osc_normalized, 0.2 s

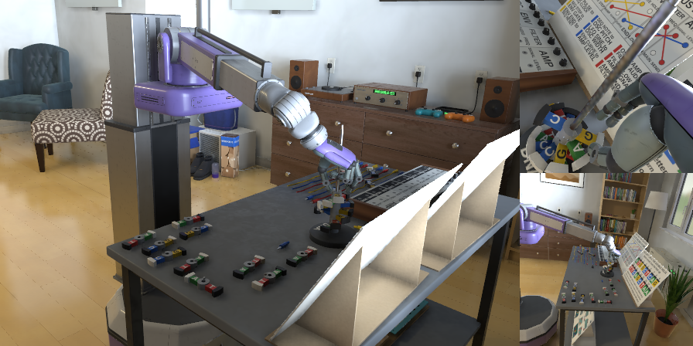R 747 -146 151, -3 15 -99, 85 53 5, 29, tips 15 26 122, 24 69 123, 7 70 123, -8 29 73, -18 31 65. Base. Camera 1260 -1090 525, -60 74 -31, 77 63 3

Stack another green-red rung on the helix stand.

[0.031, -0.222, -0.046, -0.018, 0.009, -0.222, 0.37, 0.000, 0.000, 0.000, 0.000, 0.000, 0.000, 0.000, 0.000, 0.000, 0.001, 0.006, 0.021, -0.008, 0.003, 0.010, 0.000, 0.000, 0.000]
